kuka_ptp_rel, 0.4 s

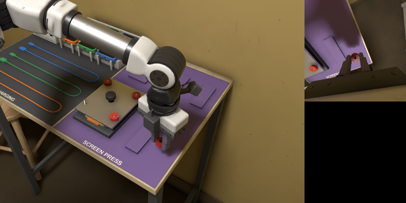R joints -35 109 95 120 77 76 -67, 620 -178 915, 1 0 -100, -27 -96 0, 25. Torso joints 622. Base. Camera 217 -361 1471, 64 33 -69, 48 -87 3

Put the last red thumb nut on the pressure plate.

PTP_REL {A1 -11.50, A2 -1.08, A3 -2.97, A4 2.28, A5 0.10, A6 2.41, A7 -31.86}
GRIP(14.9)
